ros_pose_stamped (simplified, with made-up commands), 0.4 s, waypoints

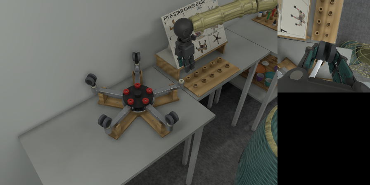R 610 -326 191, -7 -17 -98, -91 42 -1, 41. Camera 192 629 1033, 43 -56 -71, -82 -57 -4
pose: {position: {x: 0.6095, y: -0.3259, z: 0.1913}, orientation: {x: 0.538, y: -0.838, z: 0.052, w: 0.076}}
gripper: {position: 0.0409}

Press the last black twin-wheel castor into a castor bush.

pose: {position: {x: 0.6144, y: -0.3032, z: 0.1902}, orientation: {x: 0.493, y: -0.866, z: 0.042, w: 0.073}}
gripper: {position: 0.0311}
